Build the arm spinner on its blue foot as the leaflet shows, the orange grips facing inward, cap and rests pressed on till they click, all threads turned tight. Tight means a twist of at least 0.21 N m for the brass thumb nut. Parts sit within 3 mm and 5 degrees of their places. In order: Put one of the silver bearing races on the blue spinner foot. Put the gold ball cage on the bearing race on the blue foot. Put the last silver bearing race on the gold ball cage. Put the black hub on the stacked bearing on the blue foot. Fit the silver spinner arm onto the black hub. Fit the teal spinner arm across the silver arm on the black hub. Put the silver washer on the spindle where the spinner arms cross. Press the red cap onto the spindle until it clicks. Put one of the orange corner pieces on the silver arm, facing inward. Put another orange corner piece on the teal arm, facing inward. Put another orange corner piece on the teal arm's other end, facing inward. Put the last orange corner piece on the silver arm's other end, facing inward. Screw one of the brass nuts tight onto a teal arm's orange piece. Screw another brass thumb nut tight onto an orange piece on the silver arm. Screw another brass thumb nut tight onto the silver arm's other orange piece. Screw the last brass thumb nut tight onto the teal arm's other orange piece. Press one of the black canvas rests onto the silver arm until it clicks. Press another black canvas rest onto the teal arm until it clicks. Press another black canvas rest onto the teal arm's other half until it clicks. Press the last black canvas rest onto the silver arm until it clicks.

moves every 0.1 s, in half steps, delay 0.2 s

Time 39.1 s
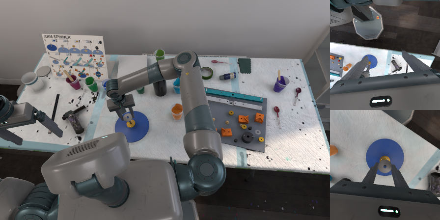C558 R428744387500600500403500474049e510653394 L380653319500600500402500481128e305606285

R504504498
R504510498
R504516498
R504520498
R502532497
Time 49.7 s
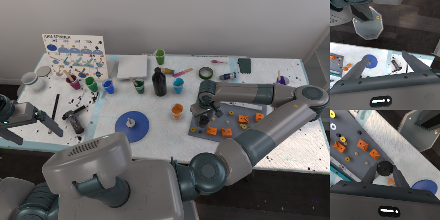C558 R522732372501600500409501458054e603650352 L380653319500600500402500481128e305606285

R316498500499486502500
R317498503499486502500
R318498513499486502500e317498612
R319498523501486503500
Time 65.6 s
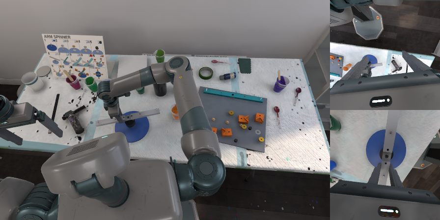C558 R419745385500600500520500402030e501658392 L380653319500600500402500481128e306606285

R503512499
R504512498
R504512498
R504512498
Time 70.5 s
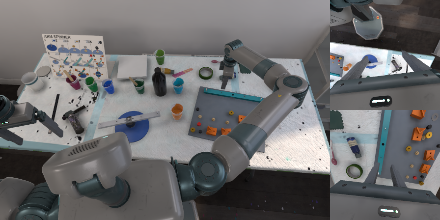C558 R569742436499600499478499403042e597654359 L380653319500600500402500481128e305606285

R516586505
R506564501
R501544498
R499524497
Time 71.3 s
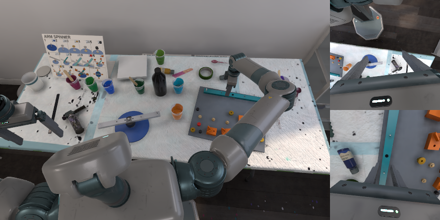C558 R576762438500600500476500403042e594663361 L380653319500600500402500481128e305606285

hold
hold
R497498498
R494498499
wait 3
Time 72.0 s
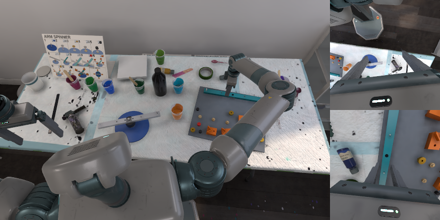C558 R575762438500600500476500403042e594663361 L380653319500600500402500481128e305606285

hold
R500514496
R500532496
R500542496
R499538497
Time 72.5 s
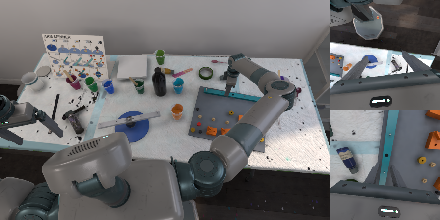C558 R575763438500600500476500403042e594663361 L380653319500600500402500481128e305606285

R499524497
hold
hold
hold
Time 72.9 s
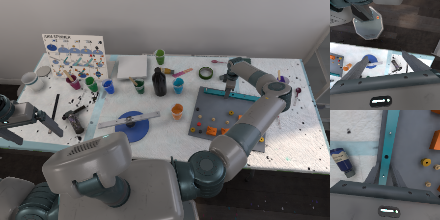C558 R575769438500600500476500403042e593666362 L380653319500600500402500481128e305606285

hold
R498498499500500500460
R498498499500500500460
R498498499500500500469
hold
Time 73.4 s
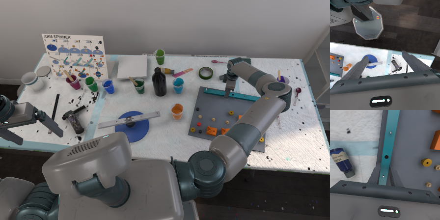C558 R575769438500600500476500403030e593666362 L380653319500600500402500481128e305606285

R499496497
R499484497
R499468497e504480498
R498438499
R498406499
R494368494
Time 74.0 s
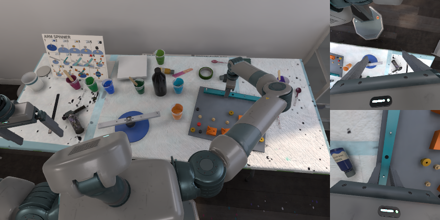C558 R575766438499600500476500403030e593664362 L381653319500600500402500481128e305606285

R482344487501502498500
R450342470500506500500e526436476 Le502502504
R416360450500514500500e520444477
R381396430498524499500e514458485
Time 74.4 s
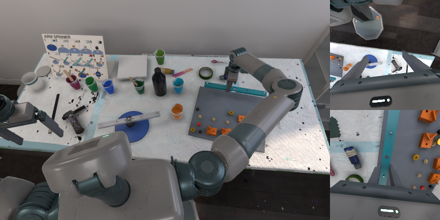C558 R573746437500600501475501403030e598656358 L380653319500600500402500481128e305606285

R357430415498532499500e502470497
R342460409498538499500e492482509
R336478408497540501500e479488524
R331488409499542502500e465494540
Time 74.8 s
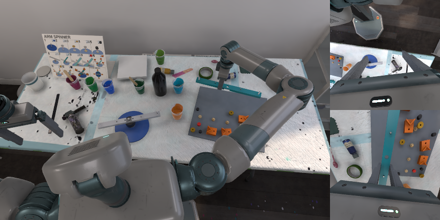C558 R553733426500600501460501408030e600650356 L380653319500600500402500481128e305606285

R327494411499542502500e453494551
R324496416499542502500e435496566
R323496423499542502500e423496575
R321496429497542501500e402498586
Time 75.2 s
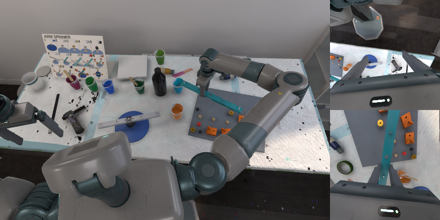C558 R528732413500600501440501420030e595649361 L380653319500600500402500481128e305606285

R319496437498542499500e384498594
R315496444498542499500e368500596
R312496452500542500500e351502595
R312498460499542502500e346504588
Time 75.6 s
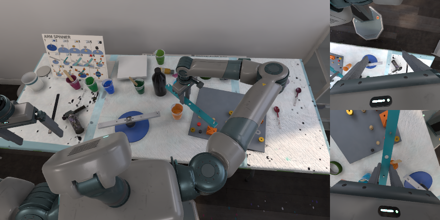C558 R501732403500600501423501436030e579648375 L380653319500600500402500481128e305606285

R311498469499542502500e332506579 Le501504503
R311496478499542502500e321506571
R311498486499542502500e321508559
R312498491500540500500e319510546
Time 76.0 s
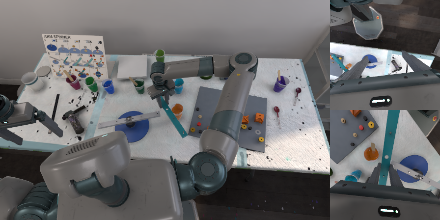C558 R472732398500600500410500456030e554649387 L380654319500600500402500481128e305606285

R319504492499536502500e320512533
R333514492500528500500e333520522
R353524492499518502500e352524510
R385534494501510503500
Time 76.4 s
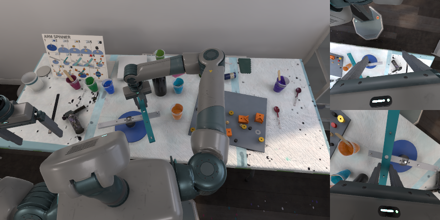C558 R444733397501600500403501475030e527650394 L380654319500600500402500481128e305606285

R416544497
R448544497
R473540498
R489526498500500500500
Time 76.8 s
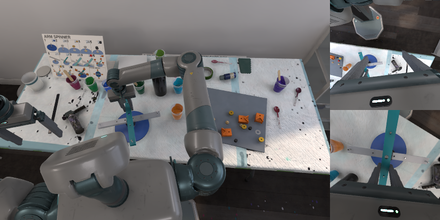C558 R428739396500600500402500479030e511655394 L380653319500600500402500481128e305606285

hold
hold
hold
hold
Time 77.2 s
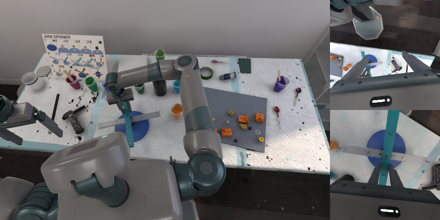C558 R426743397500600501402500479030e509657393 L380653319500600500402500481128e305606285

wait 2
R504494498497500501500
R507494497
hold
R505496499
hold
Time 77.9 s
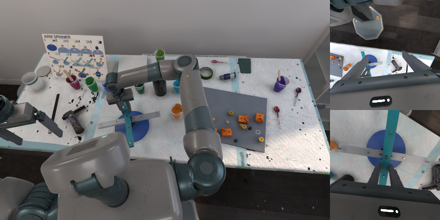C558 R426743396500600500402500479030e510658393 L380653319500600500402500481128e305606285

hold
R501498498
R501500498
R501504498498502499500
R503508499
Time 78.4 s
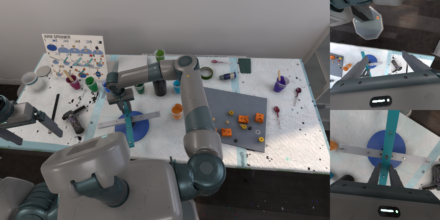C558 R426743397500600500402500479030e510658393 L380653319500600500402500481128e305606285

R504510498
R504512498500500500500
R502510497
R502512497
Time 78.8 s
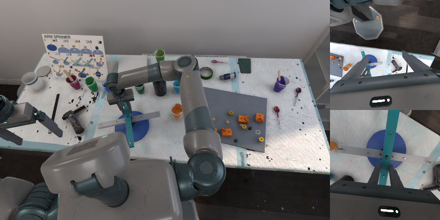C558 R426745397500600500402500480030e509659393 L380653319500600500402500481128e305606285

R501510498
R501512498
R501512498
R502512497
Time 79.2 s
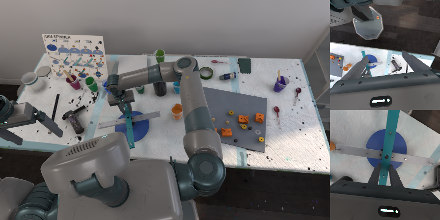C558 R426748397500600500402500480030e509661393 L380653319500600500402500481128e305606285

R504510498
R504510498
R504510498
R504510498
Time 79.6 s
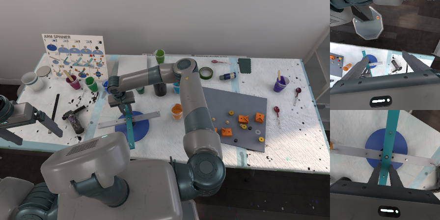C558 R426750397500600500402500480030e509662393 L380653319500600500402500481128e305606285

R502508497
hold
hold
hold
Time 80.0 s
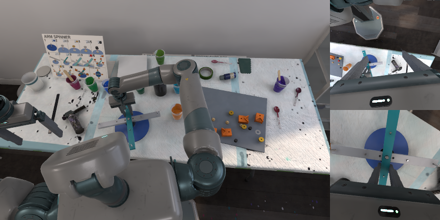C558 R426752397500600500402500480030e509664393 L380653319500600500402500481128e305606285

R503496499500500500512
R503500499
R503500499
R503494499
